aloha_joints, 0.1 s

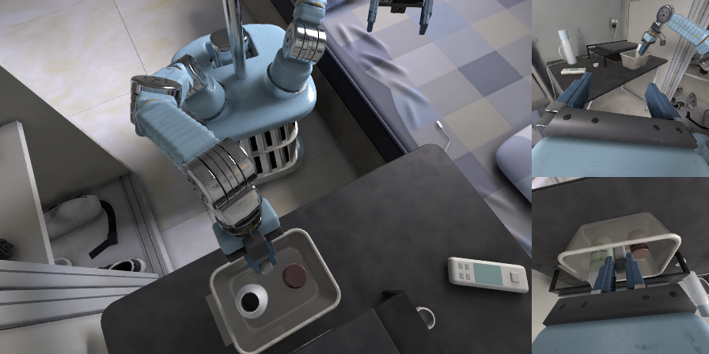R joints -1 42 49 40 122 -88 -166, 675 -155 115, 47 7 -88, -14 99 0, 22. L joints -17 -49 -20 127 36 40 100, 326 273 191, 81 -58 -7, -58 -80 -17, 94. Torso joints 241. Camera 718 -156 654, -33 11 -94, 34 94 -2
[-0.295, -0.857, -0.351, 2.216, 0.635, 0.703, 1.747, 1.00, -0.011, 0.731, 0.848, 0.701, 2.130, -1.544, -2.894, 0.23, 0.241]

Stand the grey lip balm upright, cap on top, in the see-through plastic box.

[-0.295, -0.857, -0.352, 2.216, 0.635, 0.703, 1.746, 1.00, -0.013, 0.776, 0.839, 0.682, 2.125, -1.548, -2.901, 0.21, 0.241]
